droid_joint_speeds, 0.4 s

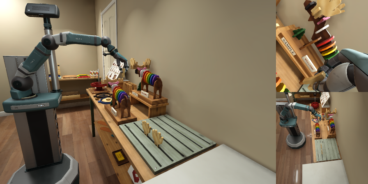R joints -77 32 61 47 -26, 215 669 1141, 28 3 -96, -13 99 -1, 4, tips 15 38 125, 24 57 125, 6 57 126. Torso joints 574. Base. Camera 1187 382 1254, -89 38 -26, 39 92 3

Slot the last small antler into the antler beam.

[0.00, 0.00, 0.00, 0.00, 0.00, 1.00, 0.000, 0.000, 0.000, 0.000, 0.000, 0.000, 0.000, 0.000, 0.000, 0.000, -0.259, 0.000, 0.002]
